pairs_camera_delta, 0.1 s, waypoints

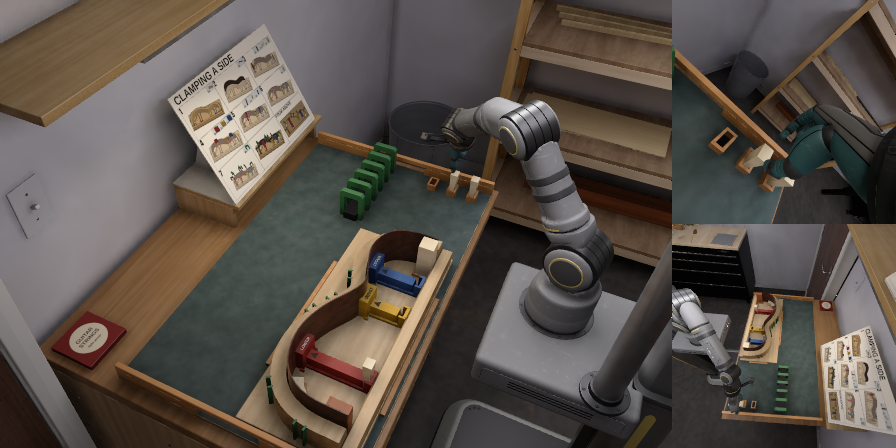R 315 -159 1596, -1 72 69, 45 -62 64, 24, tips 12 14 104, 13 65 105, 5 36 63. Base. Camera 1105, 1 -72 -69

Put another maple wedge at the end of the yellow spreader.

position x=+0 y=+14 z=+12 grip=-4 thumb thumb_x=+1 thumb_y=+3 thumb_z=+0 index index_x=+1 index_y=-3 index_z=+0 middle middle_x=+0 middle_y=+0 middle_z=+0 | base forward=+0 left=-1 turn_left=+0.0
